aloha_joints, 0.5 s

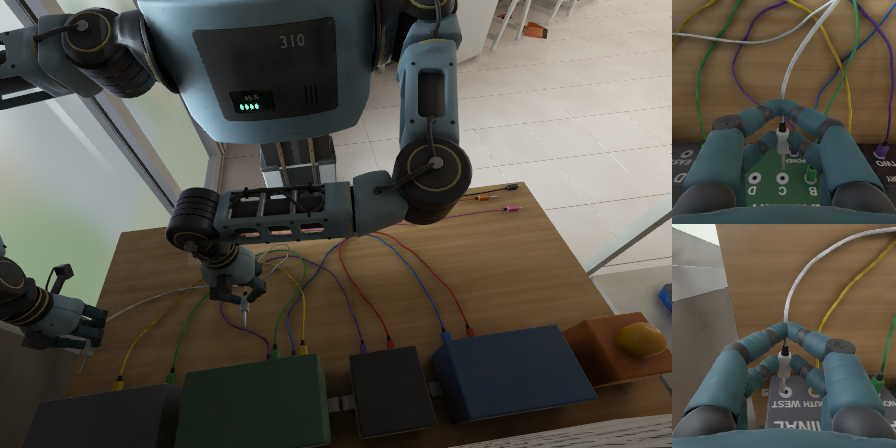R joints 61 91 -91 111 78 -62 -67, 349 -433 82, 0 0 -100, 0 100 0, 0, tips 19 -2 131, 19 8 132, -19 12 130, -19 -11 130. L joints 72 -4 -94 90 72 -87 6, 325 -120 134, 0 0 -100, 0 100 0, 0, tips 18 1 131, 19 -8 132, -19 -13 130, -19 10 130. Torso joints 794. Base. Camera 591 41 674, -59 5 -81, 13 99 -4
[1.262, -0.078, -1.649, 1.577, 1.260, -1.521, 0.108, 0.00, 0.018, 0.001, 0.131, 0.019, -0.008, 0.132, -0.019, -0.013, 0.130, -0.019, 0.010, 0.130, 1.063, 1.582, -1.584, 1.941, 1.367, -1.086, -1.162, 0.00, 0.019, -0.002, 0.131, 0.019, 0.008, 0.132, -0.019, 0.012, 0.130, -0.019, -0.011, 0.130, 0.794, 0.000, 0.000, 0.000]

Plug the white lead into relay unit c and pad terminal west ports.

[1.262, -0.078, -1.648, 1.572, 1.261, -1.519, 0.103, 0.00, 0.018, -0.026, 0.111, 0.019, 0.032, 0.100, -0.019, 0.023, 0.104, -0.019, -0.025, 0.104, 1.064, 1.577, -1.583, 1.935, 1.368, -1.088, -1.163, 0.00, 0.019, 0.026, 0.112, 0.019, -0.032, 0.100, -0.019, -0.025, 0.104, -0.019, 0.025, 0.104, 0.794, 0.000, 0.000, 0.000]
